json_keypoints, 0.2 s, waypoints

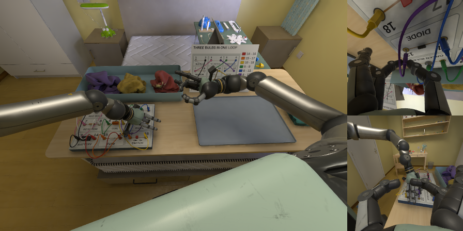R 477 -172 305, 7 100 0, 100 -7 0, 18, tips 0 -19 129, 23 102 129, 0 17 130, -23 99 132. L 561 -8 81, 29 -41 -86, 75 66 -6, 5, tips 0 12 144, 23 -78 146, 0 -11 146, -23 -77 145. Base. Head -18 54. Camera 124 -24 685, 55 -19 -81, -32 -95 0
{"right": {"points": [468.0, -292.0, 304.4, 457.6, -171.0, 304.8, 495.5, -173.7, 305.0], "thumb": [0.0, -18.6, 128.8], "index": [23.0, 102.3, 129.0], "middle": [0.0, 17.0, 130.4], "ring": [-23.0, 99.3, 132.1]}, "left": {"points": [526.6, 40.8, 185.0, 570.7, -0.2, 80.5, 551.9, -16.6, 82.0], "thumb": [0.0, 11.7, 144.4], "index": [23.0, -77.7, 145.6], "middle": [0.0, -11.1, 146.4], "ring": [-23.0, -77.0, 145.4]}, "base": [0.0, 0.0, 0.000], "head": [-0.323, 0.944]}

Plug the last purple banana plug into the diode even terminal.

{"right": {"points": [467.9, -292.7, 304.4, 457.4, -171.6, 304.8, 495.6, -174.4, 304.9], "thumb": [0.0, -19.2, 128.5], "index": [23.0, 102.3, 128.9], "middle": [0.0, 16.5, 130.4], "ring": [-23.0, 102.5, 129.0]}, "left": {"points": [527.7, 38.9, 179.2, 569.6, -4.4, 75.0, 554.6, -17.5, 76.3], "thumb": [0.0, 1.8, 140.2], "index": [23.0, -76.9, 145.4], "middle": [0.0, 6.1, 138.2], "ring": [-23.0, -77.8, 145.5]}, "base": [0.1, 0.0, 0.000], "head": [-0.321, 0.944]}
